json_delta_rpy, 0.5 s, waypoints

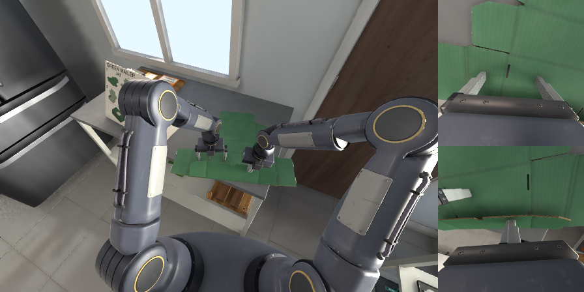R 445 -66 56, 3 17 -99, -1 -99 -17, 0. L 509 110 15, 1 0 -100, 14 -99 0, 110. Base. Head 8 52. Camera 46 10 706, 61 9 -79, 14 -99 0

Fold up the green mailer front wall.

{"right": {"position": {"x": 5.6, "y": -0.1, "z": -15.3}, "rotation": {"roll": 0.6, "pitch": 1.3, "yaw": 0.1}}, "left": {"position": {"x": -4.7, "y": 0.9, "z": -8.7}, "rotation": {"roll": 0.0, "pitch": 0.7, "yaw": -0.5}}, "base": {"forward": -0.1, "left": 0.0, "turn_left": 0.0}, "head": {"pan": -0.1, "tilt": -0.1}}
